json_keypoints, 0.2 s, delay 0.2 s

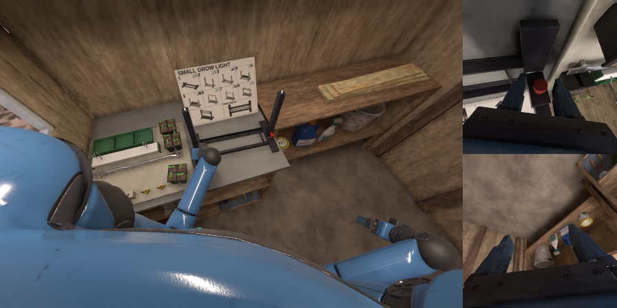R 333 -452 120, 42 -7 -91, 17 98 0, 94. L 491 307 49, 42 55 -72, -47 81 34, 45. Base. Camera 96 19 792, 49 14 -86, 27 -96 0
{"right": {"points": [282.6, -443.0, 228.2, 322.7, -508.1, 119.6, 342.6, -395.8, 119.5]}, "left": {"points": [439.6, 241.4, 135.8, 475.2, 333.9, 60.7, 505.9, 280.7, 38.3]}, "base": [0.0, 0.0, 0.000]}

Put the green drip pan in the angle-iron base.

{"right": {"points": [282.2, -443.2, 228.3, 322.4, -508.2, 119.7, 342.3, -396.0, 119.6]}, "left": {"points": [436.4, 237.8, 140.9, 472.1, 330.3, 65.9, 502.9, 277.1, 43.5]}, "base": [-0.1, -0.1, 0.000]}
